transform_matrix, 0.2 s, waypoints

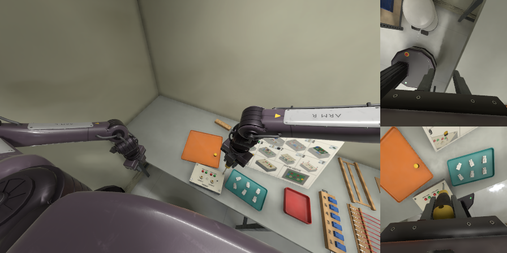R 416 -59 208, 0 0 -100, -44 -90 0, 33. L 292 365 103, 0 0 -100, 99 12 0, 42. Base. Head 20 50. Camera 127 28 756, 60 22 -77, 34 -94 0
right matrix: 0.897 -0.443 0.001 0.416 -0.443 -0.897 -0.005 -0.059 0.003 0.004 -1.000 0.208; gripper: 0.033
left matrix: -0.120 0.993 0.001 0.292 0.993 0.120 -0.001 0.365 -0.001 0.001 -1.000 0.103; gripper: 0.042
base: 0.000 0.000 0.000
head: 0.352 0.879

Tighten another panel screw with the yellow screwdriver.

right matrix: 1.000 0.021 0.010 0.416 0.021 -1.000 0.000 -0.059 0.010 0.000 -1.000 0.208; gripper: 0.000
left matrix: -0.121 0.993 0.001 0.291 0.993 0.121 -0.009 0.366 -0.009 0.000 -1.000 0.102
